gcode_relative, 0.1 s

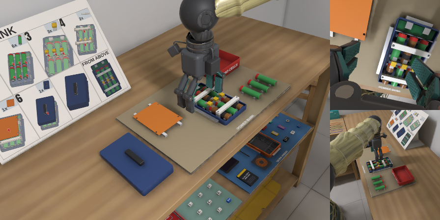R 665 241 66, 1 0 -100, 34 -94 0, 98. Camera 103 533 556, 73 -24 -64, -39 -92 -9

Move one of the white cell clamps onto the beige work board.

G91 G1 X-4.8 Y-15.3 Z-1.3
